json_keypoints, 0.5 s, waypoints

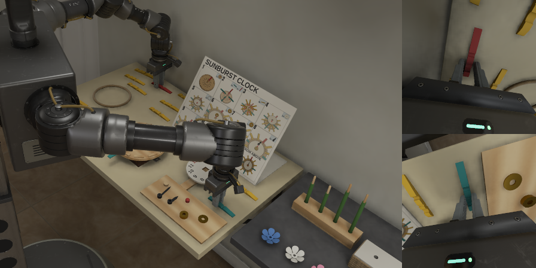R 538 -265 14, 0 0 -100, -94 -33 0, 13. L 617 430 14, 1 1 -100, -90 -43 -2, 23. Base. Camera -76 -1122 1138, 40 66 -63, 89 -44 10
{"right": {"points": [538.2, -265.1, 133.8, 553.8, -259.2, 13.8, 522.6, -270.3, 13.7]}, "left": {"points": [615.2, 429.0, 134.4, 597.4, 420.8, 14.1, 636.2, 439.4, 14.8]}, "base": [0.0, 0.0, 0.000]}

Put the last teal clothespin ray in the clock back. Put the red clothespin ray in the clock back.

{"right": {"points": [537.9, -265.2, 133.9, 550.7, -260.0, 13.9, 525.3, -269.1, 13.8]}, "left": {"points": [614.1, 428.6, 155.0, 603.3, 423.7, 34.8, 628.0, 435.7, 35.2]}}
